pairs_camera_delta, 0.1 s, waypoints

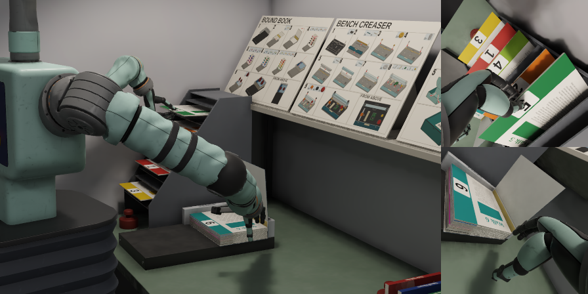R 92 221 1865, 11 85 51, 31 -52 80, 70, tips 13 -2 105, 18 81 105, 3 81 105. L -149 -114 2174, 87 16 47, 23 -97 -9, 0, tips 12 -35 103, 17 -45 105, 4 -45 104. Base. Camera 1507, 0 -98 -20

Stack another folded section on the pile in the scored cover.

R: position x=+0 y=+0 z=+0 rotation rx=+0.1 ry=-0.1 rz=+0.0 grip=-1 thumb thumb_x=+0 thumb_y=+0 thumb_z=+0 index index_x=+0 index_y=+0 index_z=+0 middle middle_x=+0 middle_y=+0 middle_z=+0 | L: position x=-35 y=+5 z=-22 rotation rx=+3.6 ry=+1.7 rz=-8.1 grip=+1 thumb thumb_x=+4 thumb_y=-27 thumb_z=-16 index index_x=+0 index_y=+18 index_z=-10 middle middle_x=+0 middle_y=+10 middle_z=-5 | base forward=+1 left=+0 turn_left=+0.0
